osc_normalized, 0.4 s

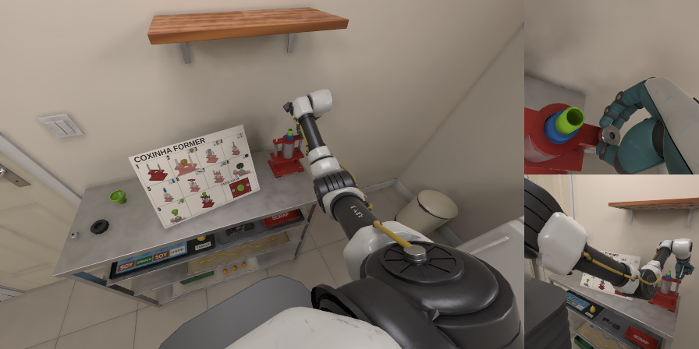R 604 -510 198, 0 0 -100, 90 -45 0, 17, tips 15 30 124, 24 59 124, 6 65 125, -10 43 56, -22 42 51. Base. Head -27 48. Camera 63 -41 698, 59 -30 -75, -45 -89 0

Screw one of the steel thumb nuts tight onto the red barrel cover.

[0.003, 0.000, 0.000, 0.002, -0.001, 0.109, 0.91, -0.051, -0.216, 0.107, 0.017, 0.088, 0.039, 0.006, 0.115, 0.058, 0.000, 0.000, 0.000, 0.000, 0.000, 0.000, 0.000, 0.000, 0.000, 0.000, 0.000]
